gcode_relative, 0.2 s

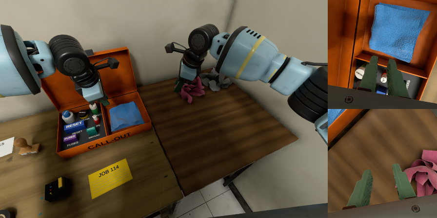R 646 -108 924, 16 28 -95, 97 -24 9, 34. L 585 166 933, 27 -6 -96, -93 -28 -24, 16. Base. Head -6 49. Camera 192 -8 1307, 66 -7 -75, -10 -100 0

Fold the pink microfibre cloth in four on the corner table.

T1 G91 G1 X11.6 Y-31.5 Z-9.4 A0.7 B1.3 C-6.2 S34.2
